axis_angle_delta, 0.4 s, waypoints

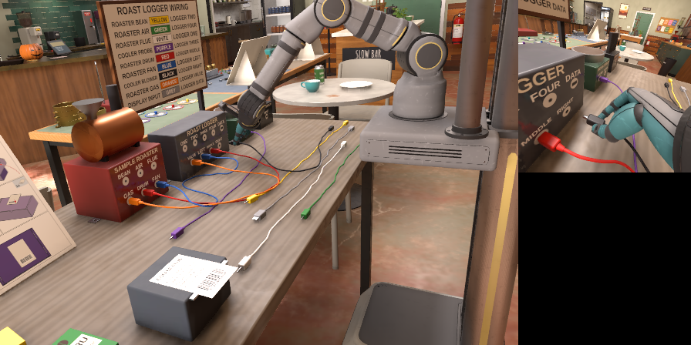R 586 77 59, 57 1 -82, 1 -100 0, 4, tips 13 27 104, 13 48 105, 6 37 53. Base. Camera -43 1157 448, 43 -82 -37, -90 -43 -8

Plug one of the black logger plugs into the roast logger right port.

position: 1.9 -0.2 -1.4; rotation: -0.22 -0.93 -0.30 0.3; gripper: 0.0; thumb: 0.2 1.3 -0.4; index: 0.2 -1.3 -0.5; middle: 0.0 -0.1 0.1
base: 0.0 0.0 0.0
